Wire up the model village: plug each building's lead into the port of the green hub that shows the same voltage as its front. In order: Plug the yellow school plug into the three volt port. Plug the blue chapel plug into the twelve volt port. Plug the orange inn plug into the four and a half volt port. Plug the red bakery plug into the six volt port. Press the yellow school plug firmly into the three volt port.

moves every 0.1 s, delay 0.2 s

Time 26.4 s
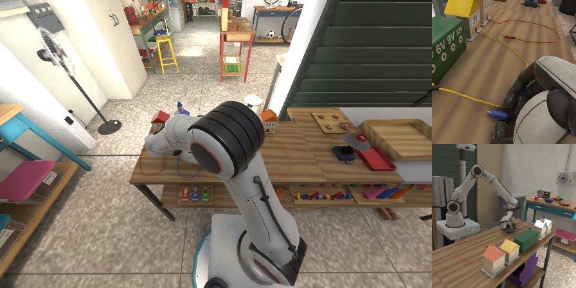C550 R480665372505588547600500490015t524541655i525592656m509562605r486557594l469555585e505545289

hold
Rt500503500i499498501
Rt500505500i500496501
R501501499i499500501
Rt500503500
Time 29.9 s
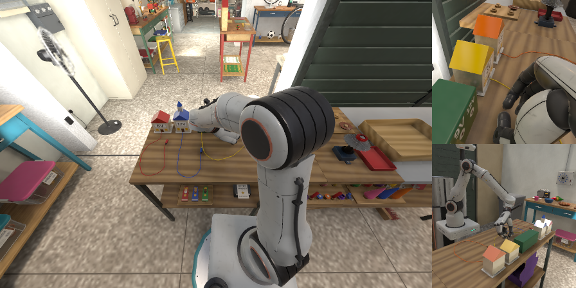C551 R520653394503588546600500493000t524559655i525588657m509562605r486557594l470555585e524538288

Ri500495500
Ri500495500
R500499498t500492500i500499500
R494498496t500487500i499506499
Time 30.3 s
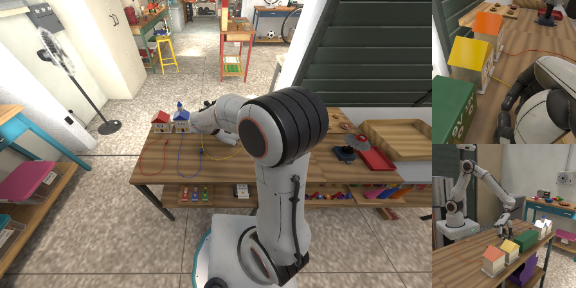C551 R520655394504588547600500492000t524559655i526582657m509562605r486557594l470555585e524539290

R487497492t500483500i499512499
R479496488t500488501
R472496485t500494500
R466497482i499501500
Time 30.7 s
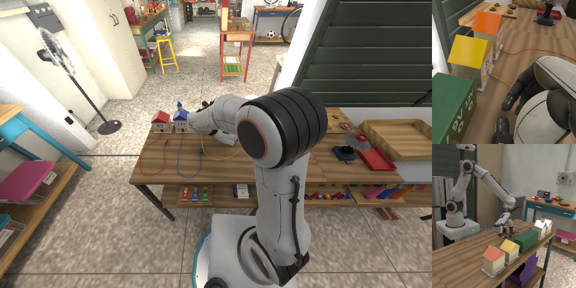C551 R517654393504588547600500492005t524547655i525586656m509562606r486557594l470555585e523539289

R461498480
R459499479
R458501478
R460503479
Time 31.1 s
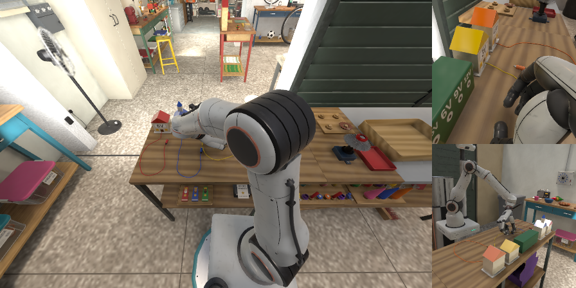C551 R502653386504588547600499492014t524541655i524592656m509562606r486557594l470555585e518539287

R462504481500500501500
R468505483
R475504486499500501500
R482503490
